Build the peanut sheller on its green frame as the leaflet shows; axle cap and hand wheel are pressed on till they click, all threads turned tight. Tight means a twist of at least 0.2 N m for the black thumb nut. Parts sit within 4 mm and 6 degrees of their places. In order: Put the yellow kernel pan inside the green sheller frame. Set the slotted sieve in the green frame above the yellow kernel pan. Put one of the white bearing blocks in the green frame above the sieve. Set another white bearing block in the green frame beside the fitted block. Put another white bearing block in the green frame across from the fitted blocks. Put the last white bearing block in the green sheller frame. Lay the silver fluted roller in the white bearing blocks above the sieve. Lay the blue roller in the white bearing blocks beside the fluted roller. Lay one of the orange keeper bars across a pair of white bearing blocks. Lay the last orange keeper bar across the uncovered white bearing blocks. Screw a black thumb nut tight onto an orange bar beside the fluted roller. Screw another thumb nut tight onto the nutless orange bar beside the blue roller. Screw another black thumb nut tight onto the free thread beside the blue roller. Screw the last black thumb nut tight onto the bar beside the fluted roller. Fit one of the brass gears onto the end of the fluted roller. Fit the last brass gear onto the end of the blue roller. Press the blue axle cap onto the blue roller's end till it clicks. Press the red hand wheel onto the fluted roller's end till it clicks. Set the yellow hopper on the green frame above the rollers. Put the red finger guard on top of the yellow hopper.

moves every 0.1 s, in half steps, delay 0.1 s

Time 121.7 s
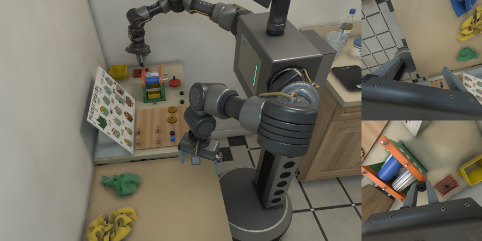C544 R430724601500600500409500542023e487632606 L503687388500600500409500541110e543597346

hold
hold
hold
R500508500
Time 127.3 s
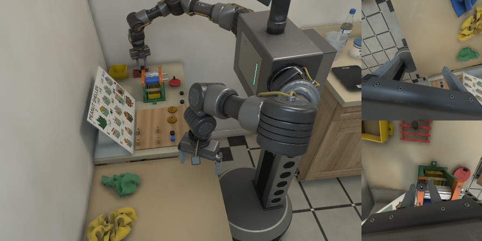C544 R429729602500600500587500549031e486635605 L503687388500600500409500541110e543596345

R500500500500374500500
R501502502500374500500e500502500
R500500500500372500500e501504502
R500498500500374500500e501506502
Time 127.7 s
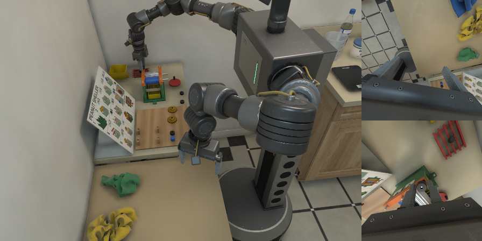C544 R429729602500600500519500598031e486635605 L503687388500600500409500541110e542596345

R500498500500374500500
R500500500500374500500e499502498
R500500500500376500500
R502502499500384500500e500500500
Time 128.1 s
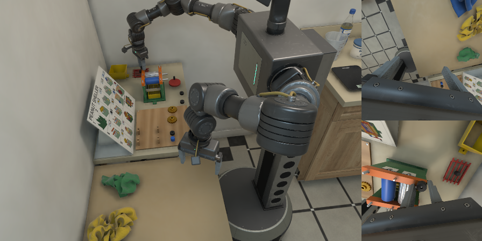C544 R429729602500600500436500577031e486635605 L503687388500600500409500541110e543597345

R500498500500422500500
hold
R500500500
hold
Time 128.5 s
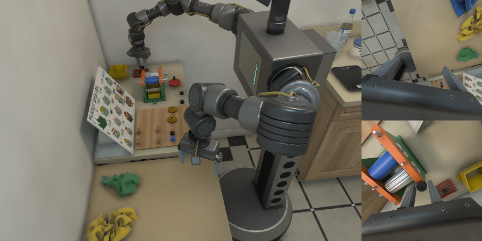C544 R429729602500600500405500532031e486635605 L503687388500600500409500541110e543596345

R500500500500500500500
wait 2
R502500499500504500469
R502500499500514500500
R500500500500554500500
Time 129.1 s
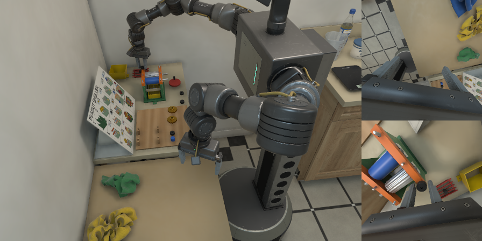C544 R429729602500600500406500533030e486635605 L503687388500600500409500541110e543596345

R500500500500596500500
R500500500500620500500
R500500500500626500500
R500500500500626500500
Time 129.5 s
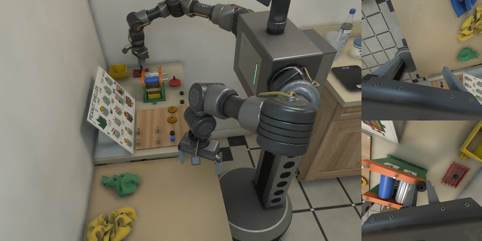C544 R429729602500600500445500584023e486638605 L503687388500600500409500541110e543597345

R500500500500626500500e501510502
R500500500500624500500
R500500500500624500500e500498500
R500500500500626500500
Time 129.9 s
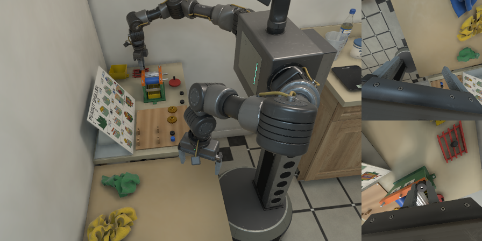C544 R429729602500600500529500596023e486641606 L503687388500600500409500541110e543596345

R500500500500626500500e502498499
R500500500500626500500e500496500
R500500500500624500500
R500500500500626500500e500498500
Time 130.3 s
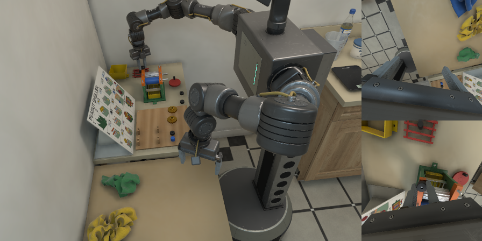C544 R429729602500600500587500548023e487640606 L503687388500600500409500541110e543596345

R500500500500628500500
R500500500500626500500e500500500
R500500500500628500500e498498501
R500500500500626500500
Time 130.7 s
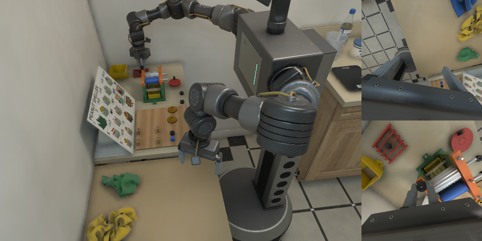C544 R429729602500600500589500454023e487641606 L503687388500600500409500541110e543596345

R500500500500626500500e500500500
R500500500500628500500e498498501
R500500500500628500500e499494498
R500500500500626500500e498500501
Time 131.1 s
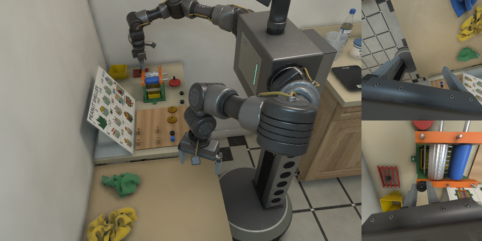C544 R429729602500600500522500402023e487640606 L503687388500600500409500541110e543597345

R500500500500626500500
R500500500500624500500e499512503
R500500500500618500500
R500500500500578500500
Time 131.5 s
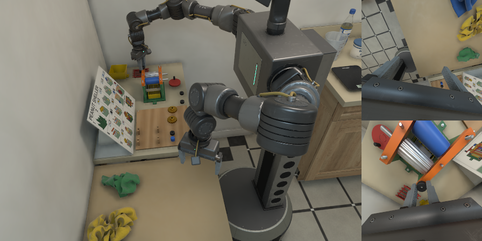C544 R429729602500600500448500414023e487642606 L503687388500600500409500541110e543597345

R500500500500532500500
hold
hold
R500500500500496500510
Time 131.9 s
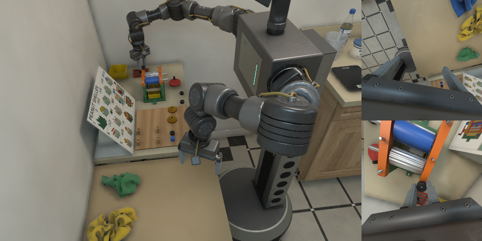C544 R429729602500600500422500437023e487643606 L503687388500600500409500541110e543597345

R500500500500486500508
R500500500500446500500
R500498500500404500500e497484499
R500498500500380500500
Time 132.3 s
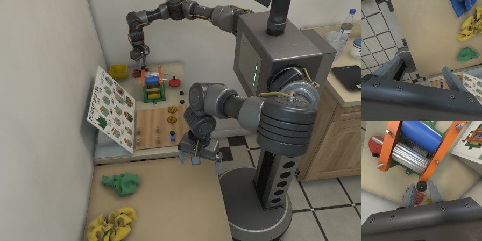C544 R429729602500600500432500427033e487643606 L503687388500600500409500541110e543597345

R500498500500376500500
R500500500500372500500e497476495
R502500499500372500500
R500500500500372500500
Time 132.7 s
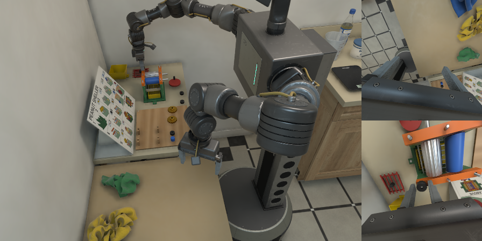C544 R429729602500600500510500401031e486639605 L503687388500600500409500541110e543597345

R500500500500376500500
R500500500500376500500e499496498
R500500500500374500500
R501500502500374500500e500502500
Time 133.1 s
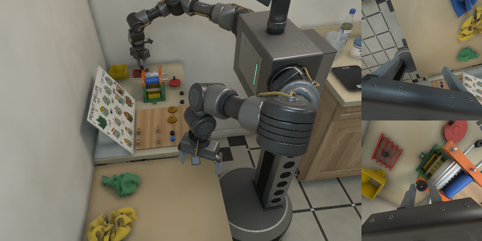C544 R429729602500600500589500454031e486635605 L503687388500600500409500541110e543596345

R500498500500374500500
R502500499500374500500e500500500
R500500500500372500500e500504504
R500500500500376500500
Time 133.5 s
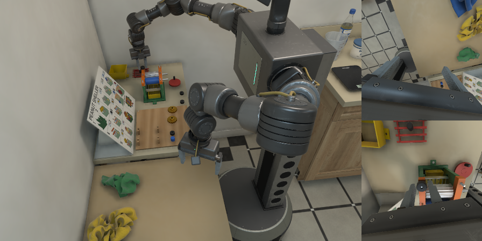C544 R429729602500600500596500529031e486635604 L503687388500600500409500541110e543596345

R501500502500374500500e500498500
R500498500500374500500e501502506
R500498500500376500500
R500500500500374500500e500500500
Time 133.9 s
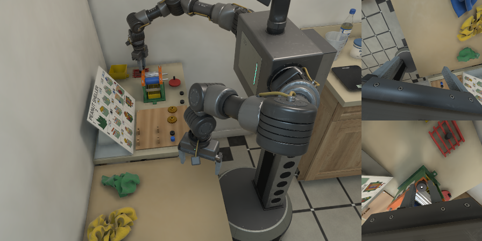C544 R429729602500600500540500592031e486636605 L503687388500600500409500541110e543596345

R499500498500374500500e500502500
R500500500500376500500
R500498500500374500500e500498500
R501500502500374500500e501502502
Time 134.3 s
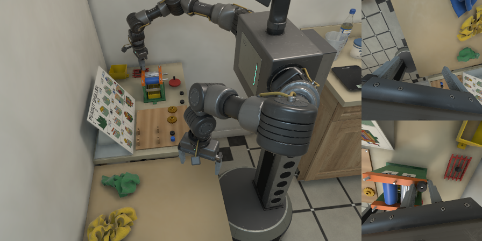C544 R429729602500600500446500584031e486635604 L503687388500600500409500541110e543597345

R503500501500382500500
R500500500500424500500
R499498498500468500500
hold
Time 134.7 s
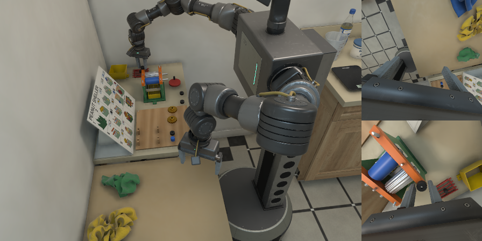C544 R429729602500600500405500532031e486634605 L503687388500600500409500541110e543596345

hold
R500500500500504500468
R501500502500516500500
R501500502500554500500
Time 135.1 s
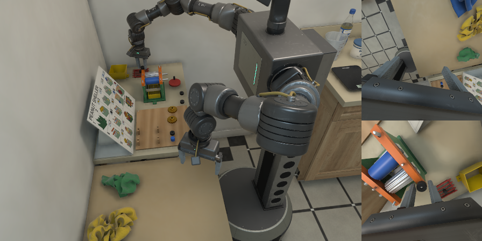C544 R429729602500600500406500533029e486634604 L503687388500600500409500541110e543596345

R500500500500596500500
R500500500500620500500
R500500500498626501500
R500500500498628501500
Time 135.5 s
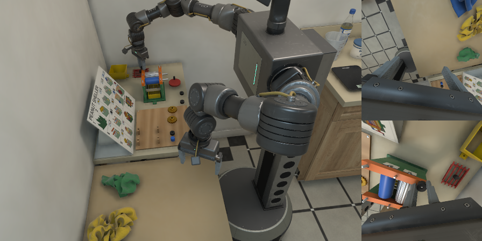C544 R429729602500600500445500584023e486637605 L503687388500600500409500541110e543596345

R500500500500626500500
R500500500500624500500e500506500
R502500499500626500500e502496499
R502500499500626500500
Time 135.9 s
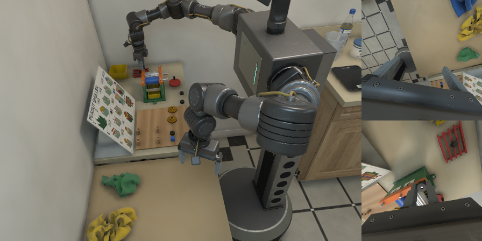C544 R429729602500600500529500596023e486641606 L503687388500600500409500541110e543596345

R502500499500628500500e499502503
R502500499500626500500e502498499
R502500499500624500500
R502500499500626500500e500498500
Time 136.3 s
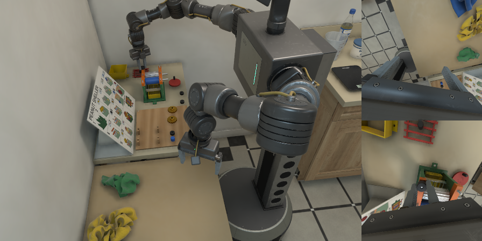C544 R429729602500600500587500549023e486640606 L503687388500600500409500541110e543596345

R500500500500624500500
R500500500500626500500e501498497
R500500500500628500500e498498501
R500500500500626500500
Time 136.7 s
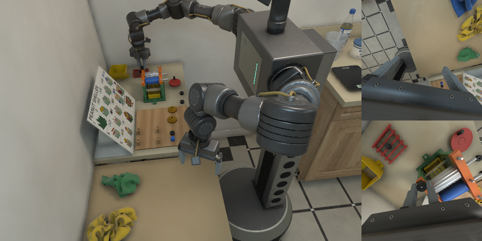C544 R429729602500600500589500454023e486641606 L503687388500600500409500541110e542596345

R500500500500628500500e499502503
R500500500500626500500e500496500
R500500500500626500500
R500500500500628500500e499502503
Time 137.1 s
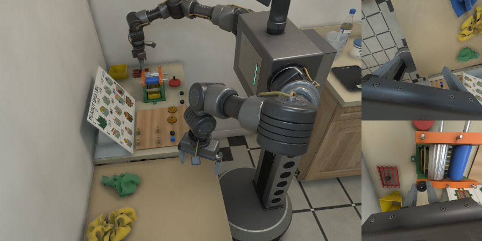C544 R429729602500600500533500406023e486640606 L503687388500600500409500541110e543596345

R500500500500626500500e499500503
R500500500500624500500
R500500500500618500500
R500500500500578500500
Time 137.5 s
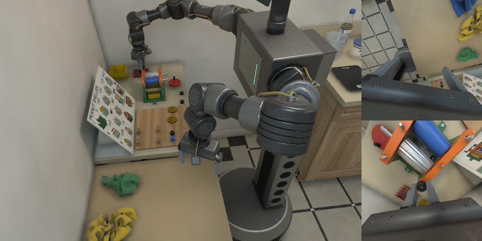C544 R429729602500600500440500420023e487641606 L503687388500600500409500541110e543596345

R500500500500534500500
hold
hold
R500500500502496499510
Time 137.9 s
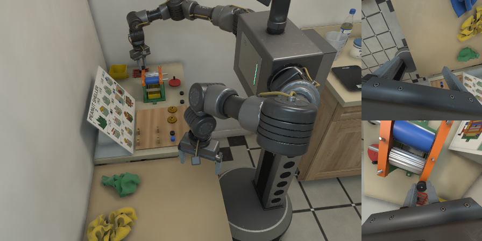C544 R429729602500600500422500437023e487643606 L503687388500600500409500541110e543596345

R500500500502486499508
R500500500500446500500e499488498
R500500500500404500500
R500500500500380500500
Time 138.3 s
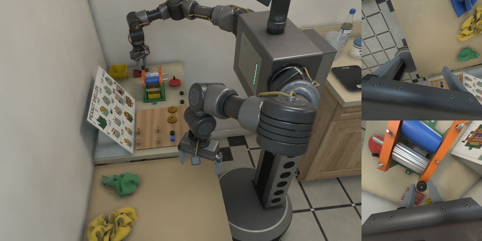C544 R429729602500600500432500426031e487642606 L503687388500600500409500541110e543596345

R500500500500374500500e495478496
R500498500500372500500
R500498500500374500500
R500500500500376500500
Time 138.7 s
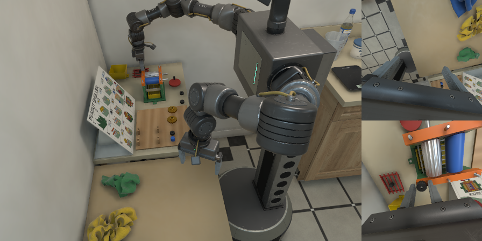C544 R429729602500600500521500402031e486638605 L503687388500600500409500541110e543596345

R500500500500374500500
R500500500501374502500e502490503
R502500499500374500500e501498506
R501498502500374500500e501504502
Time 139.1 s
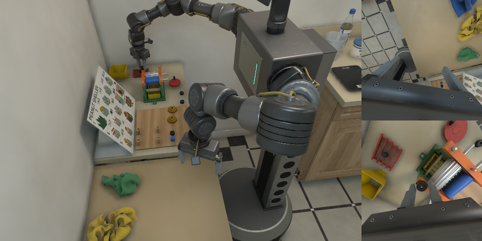C544 R429729602500600500583500444031e486635605 L503687388500600500409500541110e543596345

R500498500500374500500
R500500500500374500500e499496498
R500500500500372500500e499500498
R500500500500374500500e500508500
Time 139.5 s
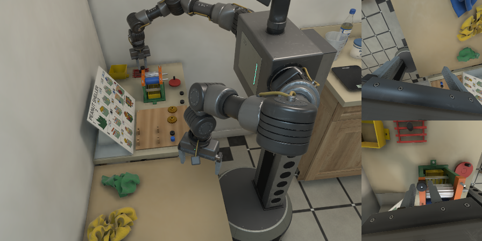C544 R429729602500600500596500528031e486635605 L503687388500600500409500541110e543596345

R500500500500374500500
R500500500500374500500e500502504
R500498500500374500500
R501500502500376500500e500500500
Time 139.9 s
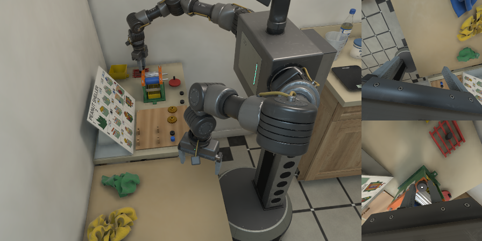C544 R429729602500600500530500595031e486636605 L503687388500600500409500541110e543596345

R500500500500372500500e500500500
R500500500500374500500e501504506
R500500500500372500500
R500500500500374500500e500498500
